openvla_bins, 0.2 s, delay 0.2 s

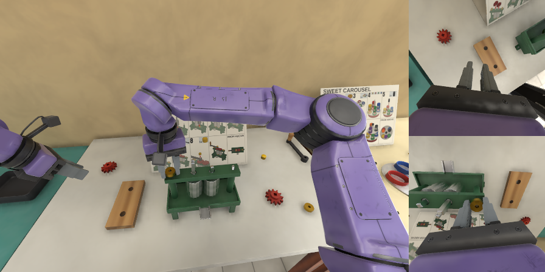R -97 97 449, 0 80 60, -95 19 -26, 29. L -359 102 455, 26 48 84, 83 33 -45, 22. Base. Camera 538, 0 -80 -60

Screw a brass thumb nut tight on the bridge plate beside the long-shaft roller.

128 128 128 128 194 178 0 128 128 128 128 128 128 59 128 128 128
